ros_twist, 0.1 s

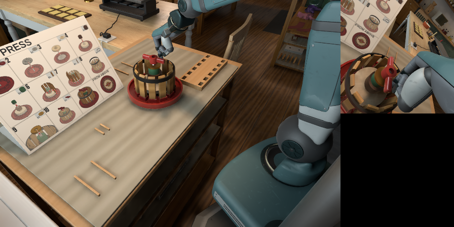R 559 87 171, 0 0 -100, 99 14 0, 0, tips 21 44 80, 17 50 125, 6 43 75. Base. Camera -62 453 572, 61 -40 -68, -54 -84 0

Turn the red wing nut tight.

twist: {linear: {x: -0.014, y: 0.139, z: -0.001}, angular: {x: 0.03, y: -0.08, z: 0.23}}
gripper: {position: 0.000}
thumb: {thumb_x: 0.000, thumb_y: 0.000, thumb_z: 0.000}
index: {index_x: 0.000, index_y: 0.000, index_z: 0.000}
middle: {middle_x: 0.000, middle_y: 0.000, middle_z: 0.000}
cmd_vel: {linear: {x: 0.000, y: 0.000}, angular: {z: 0.00}}
